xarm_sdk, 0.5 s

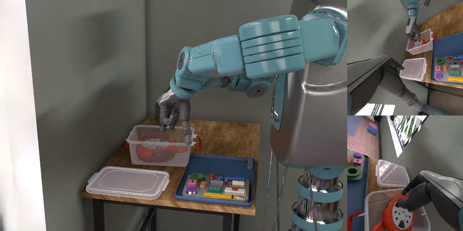R 477 -94 130, 2 1 -100, 67 74 2, 6, tips 15 32 124, 15 62 125, 6 44 74. L 394 213 221, 0 0 -100, -71 71 0, 71, tips 15 12 123, 15 -104 124, 6 -44 74. Base. Camera 192 1244 598, 19 -94 -30, -98 -20 1
right.set_servo_cartesian([477.0, -94.3, 130.2, 178.9, 0.3, 138.0])
right.set_gripper_position(53)
right.move_thumb(15.3, 31.6, 123.9)
right.move_index(15.4, 61.7, 125.1)
right.move_middle(6.3, 43.6, 73.9)
left.set_servo_cartesian([394.3, 212.8, 221.1, -180.0, -0.3, -134.9])
left.set_gripper_position(632)
left.move_thumb(15.0, 12.3, 122.7)
left.move_index(15.5, -104.2, 124.3)
left.move_middle(6.0, -44.0, 74.3)
base.move(0.0, 0.0, 0.0)

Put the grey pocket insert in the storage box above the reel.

right.set_servo_cartesian([417.0, -36.2, 126.8, 178.3, 0.0, 159.9])
right.set_gripper_position(66)
right.move_thumb(15.5, 31.2, 124.3)
right.move_index(15.5, 63.0, 125.2)
right.move_middle(5.8, 43.6, 74.8)
left.set_servo_cartesian([394.4, 212.9, 221.1, -180.0, -0.3, -134.9])
left.set_gripper_position(636)
left.move_thumb(15.0, 12.2, 122.8)
left.move_index(15.2, -106.6, 123.8)
left.move_middle(6.2, -44.1, 74.2)
base.move(-0.1, 0.0, 0.0)
